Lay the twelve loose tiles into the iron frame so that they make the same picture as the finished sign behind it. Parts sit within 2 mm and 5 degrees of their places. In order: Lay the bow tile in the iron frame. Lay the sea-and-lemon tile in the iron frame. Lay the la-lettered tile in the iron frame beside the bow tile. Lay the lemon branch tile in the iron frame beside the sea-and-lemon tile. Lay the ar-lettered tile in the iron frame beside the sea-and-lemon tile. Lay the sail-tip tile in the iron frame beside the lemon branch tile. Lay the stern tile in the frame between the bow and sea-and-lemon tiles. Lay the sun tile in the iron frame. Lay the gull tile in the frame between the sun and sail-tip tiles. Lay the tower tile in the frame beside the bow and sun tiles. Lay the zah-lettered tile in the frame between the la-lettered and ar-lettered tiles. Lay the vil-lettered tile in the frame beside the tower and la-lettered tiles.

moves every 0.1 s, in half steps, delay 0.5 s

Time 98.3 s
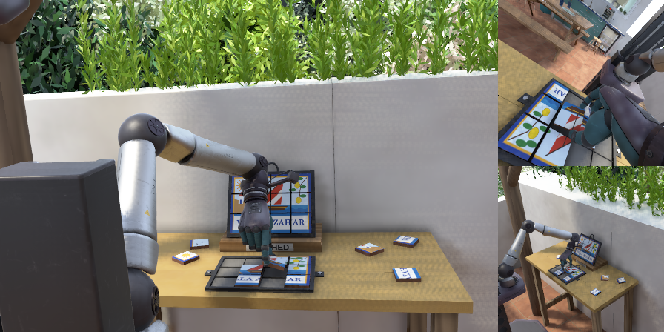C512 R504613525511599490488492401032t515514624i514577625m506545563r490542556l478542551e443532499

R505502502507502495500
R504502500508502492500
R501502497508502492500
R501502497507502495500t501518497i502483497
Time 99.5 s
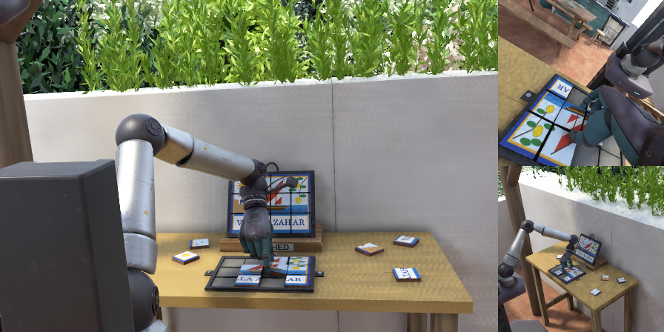C512 R505616526517598496486498401034t514513624i514579625m506545563r490542556l478542551e441531498

R502488499t501498500m500501504r499500504
R499474498500498500500t500501500l500500502
R492462501502488499500t500503500
R479460507504472500500m500500501r500500502l500500502
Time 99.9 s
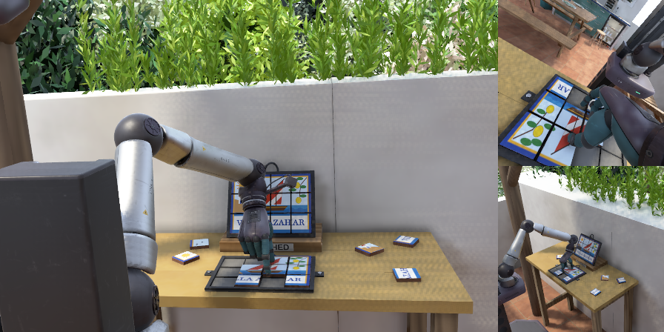C512 R505616526518598496486498401044t515506624i515586625m506543568r490542559l479540554e441531499

R465468515507454501500t500503500
R454478519509438501500r500499501l501500502
R448486522510430498500
R446490522509426496500r500499501e467452425
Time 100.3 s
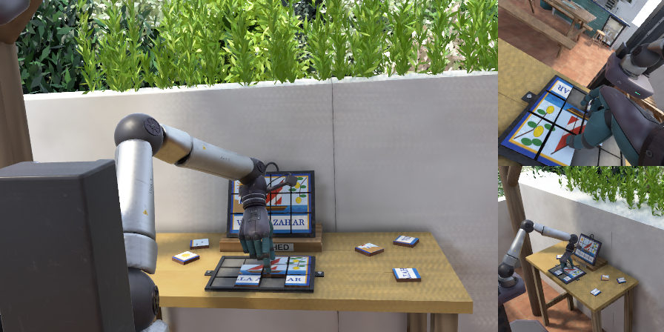C512 R505614526518598496486498401046t515504624i515586625m506544573r490542564l478539556e440530497

R446492522507426497500l500500501
R446494522507426495500
R447494524505426496500
R447496524504426494500
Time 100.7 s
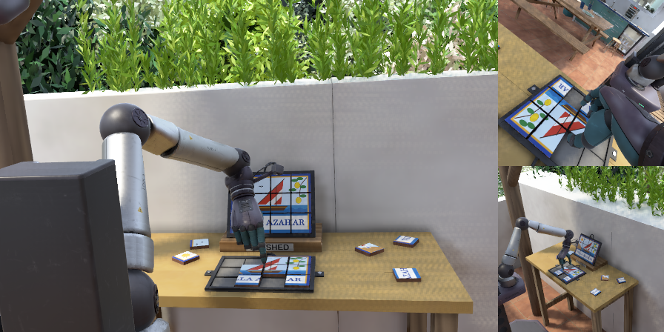C512 R499609529517598506516503401043t515507624i515586625m506543574r490541565l478539558e433522487

R448498526504426494500
R445502525504426494500
R447504524504426494500
R447504524504426494500
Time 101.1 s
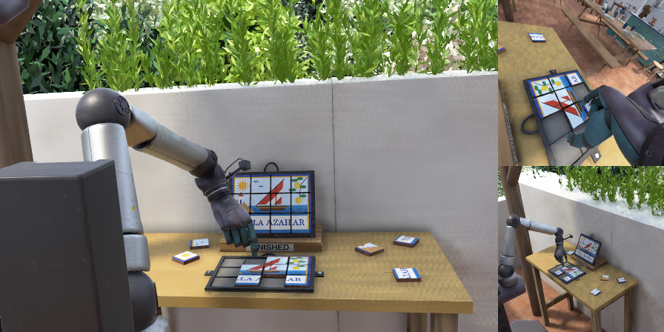C512 R489607534514597518558506419043t515507624i515586625m506543574r490541566l478539559e429514474

R448506526502426495500
R448506526502426495500
R448510526502426495500
R448512526505426496500
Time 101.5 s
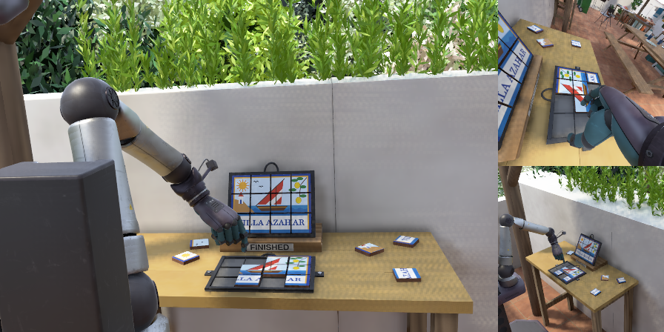C512 R479607539508597525589505454043t515507624i515586625m506543574r490541566l478539560e429510463

R448512526506426498500
R450514525506426500500
R452514524506430500500
R457516522507436501500
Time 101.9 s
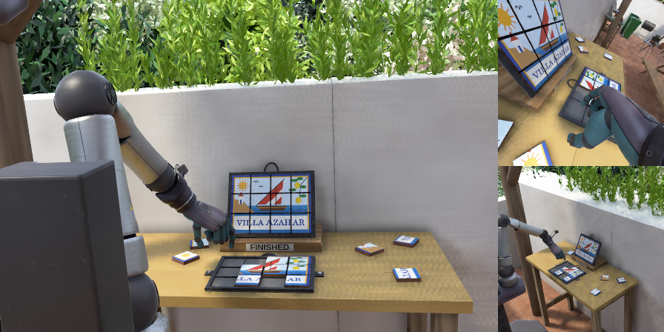C512 R469609544499596527600502499043t515507624i515586625m506543574r490540566l478539560e431508456

R466514518505448502500
R478510514505462502500
R488506507503480501500
hold
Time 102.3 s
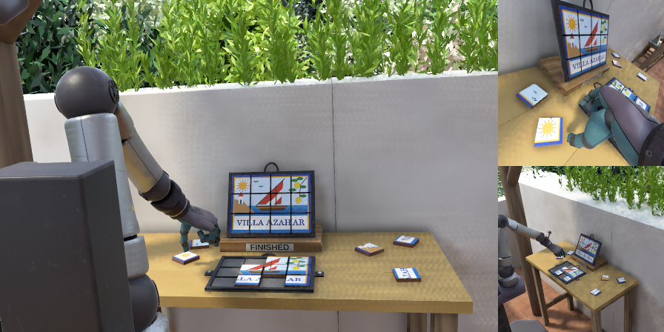C512 R459611549488596527590499544043t515507624i515586625m506543574r490540566l478539560e433507453

hold
R501498497
hold
R501500497
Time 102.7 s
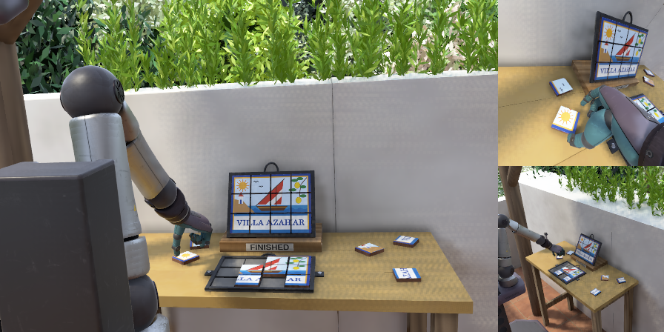C512 R453614553479595525573498569043t515507624i515586625m506543574r490540566l478539560e435507455

R501508497
R503518497500498500500
R504524498
R502522499
R502518499
R501514497t500505500i500494500
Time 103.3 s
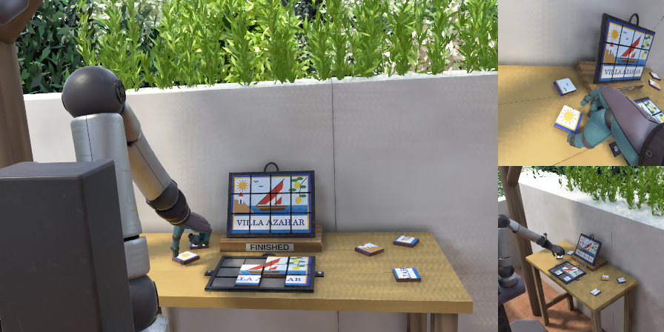C512 R452614553478595524572498570043t515507624i515586625m506543574r490540566l478539560e435507455

R501510497t500511500i500488500
R501506497t500511500i500488500
Rt499510500i500489500
Rt500503500i501497500
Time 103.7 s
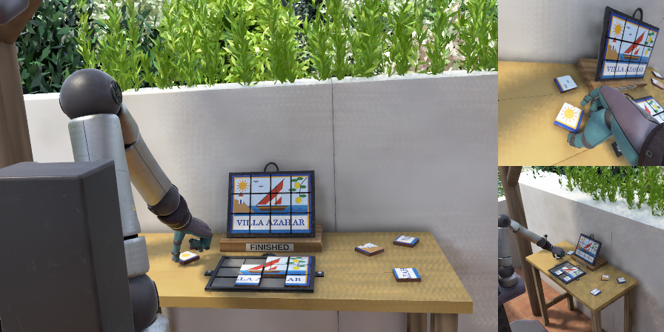C512 R452618553478595524571498570043t515507624i515586625m506543574r490540566l478539560e431508459

Rt500511498i502489498m500500497r500500497l501500498
Rt500519497i502481496
R502502499t500521497i502480496m500500497l501500497
R502500499t500524496i502478495m500500497r500500497l501500497
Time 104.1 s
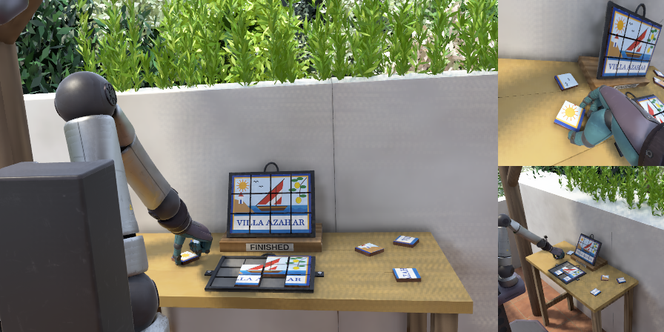C512 R452620553478595524571498570033t516512625i515578626m506543574r490540566l478539560e429509460

R502490499m500500497
R504476498502502499500m500500497r500500497l500500498
R506462493500514500500m500500497r500500497l500500498
R508456484497528499500
R513464475496546500500m500500497r500501497l500501498e508492466
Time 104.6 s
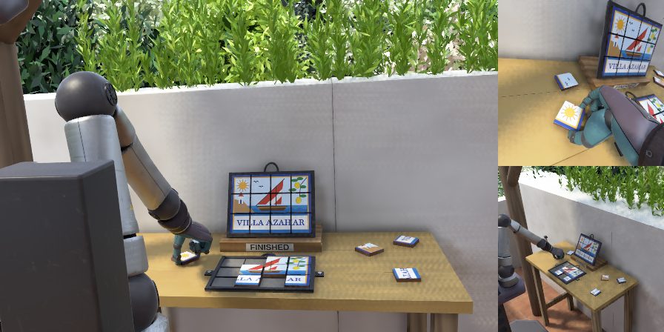C512 R452620553478595524571499570032t516513624i515576625m506544571r490540563l479539557e430509460

R516474472494562500500e497496482
R520482470494572500500m500500497r500501498l500501498
R521486472494574502500
R522488474495574504500
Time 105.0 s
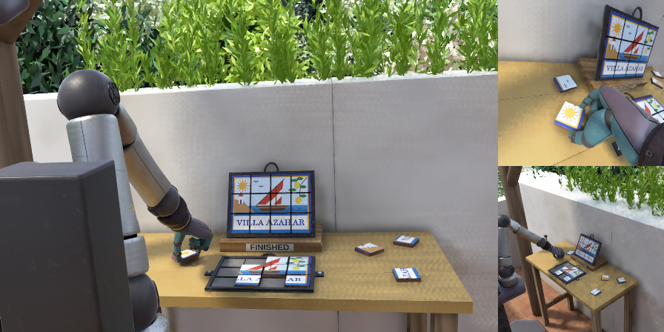C512 R453616552479595525574499567032t515513624i515576625m506544567r490540560l479539554e433507455

R523490477496574506500t502524496m500501499r500501499l500501499
R524492479494576507500
R525492481494576507500
R526494485495574509500
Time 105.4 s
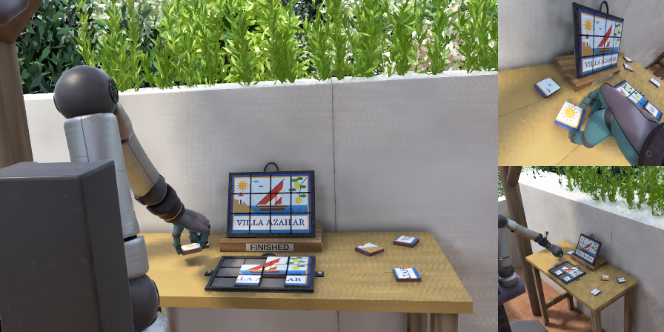C512 R456611548489595528594501535032t515513624i515576625m506544564r490541557l478541552e431507453

R527494487495574509500
R526496489495574509500
R526496494494574507500
R526498496492574508500
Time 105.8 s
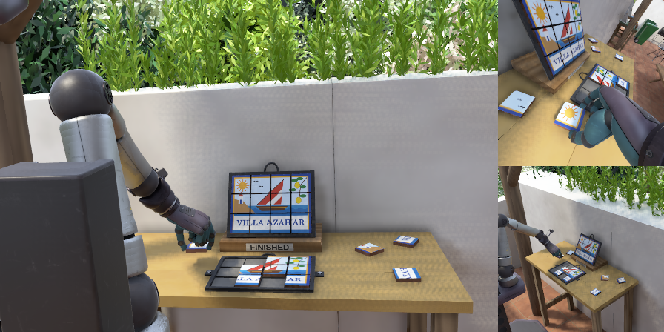C512 R461610544499596528599504489032t515513624i515576625m506544563r490542556l478542551e427509459

R527500497492574506500
R528502499489572505500
R528502504488572503500
R528504506487572501500
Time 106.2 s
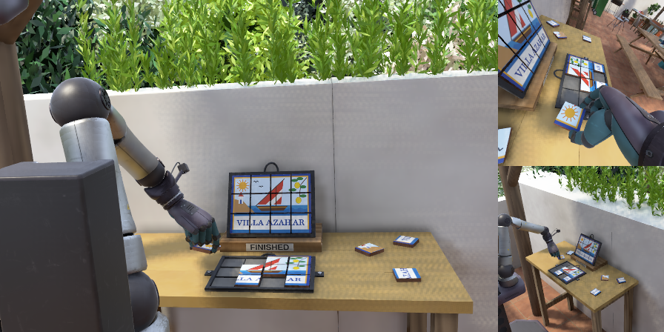C512 R465609542506597524583508445032t515513624i515576625m506545563r490542556l478542551e424513469

R529506507487572499500
R528506510485568495500
R524506512484562494500
R520506511487550495500
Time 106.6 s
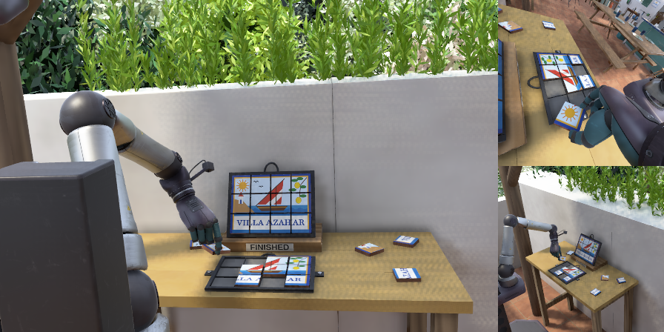C512 R470609541512598514550506414032t515513624i515576625m506545563r490542556l478542551e423521483

R516506506491536495500
R510504502495520498500
R504500500
hold
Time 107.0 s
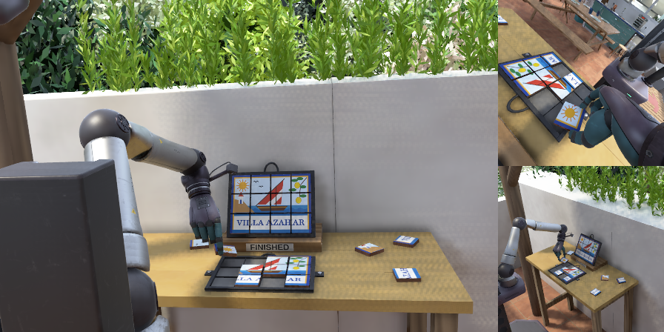C512 R475610542516599499508497400032t515513624i515576625m506545563r490542556l478542551e427532497

hold
hold
R501512497
R500524496503500501500
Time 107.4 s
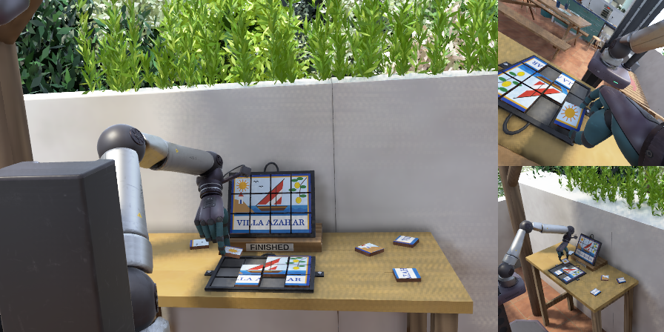C512 R477611544518598489487491401032t515513624i515576625m506545563r490542556l478542551e431537503

R500528496
R501520497
R501512497
R504506498
R504502500502500499500
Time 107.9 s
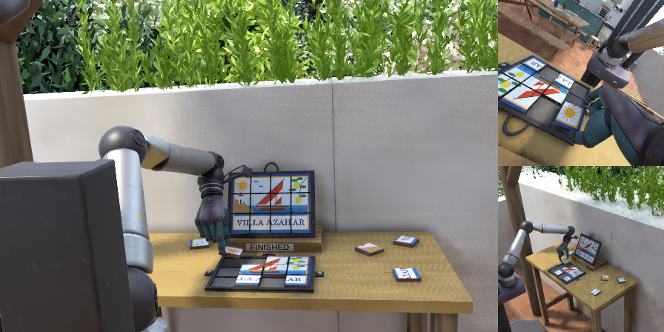C512 R477612544518598489487491401032t515513624i515576625m506545563r490542556l478542551e430538503

R507500501504500498500
R507502501507500495500
R506504500509502490500t503524496r500501499
R504504498509502490500
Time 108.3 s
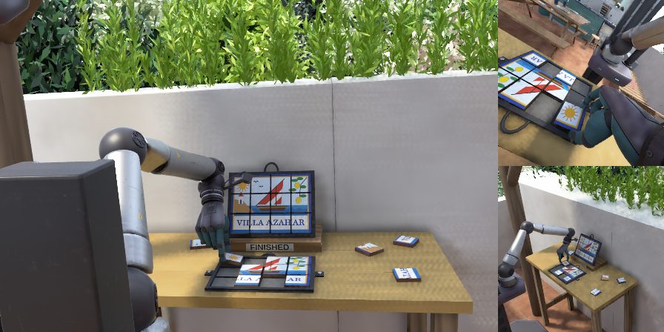C512 R477616543517598490487492401032t515513624i515576625m506545563r490542556l478542551e430538504

R501504497507502491500t503518497i502483497
R501504497503500492500t501506500i501494500r500500501
R499504498501500493500t500498500i500501500r500499501
Rt500496500i500502500
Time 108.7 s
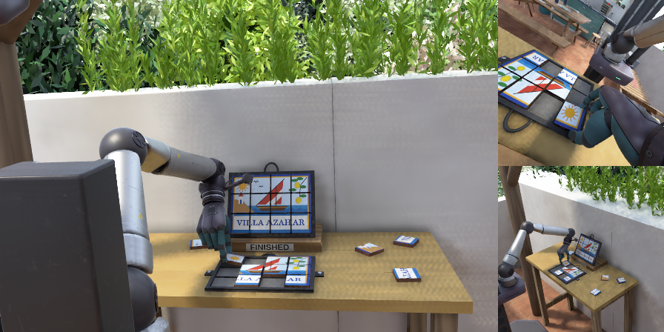C512 R478617544519598492487495401032t515513624i515576625m506545563r490542556l478542551e430538503

R502500499499500498500t500495500i500504500
Rt500493500i500508500m500499505r500498503l500499504
Rt500496500m500498507r500499506l500499503
Rt500499500i500504500m500499509r500499506l501498505
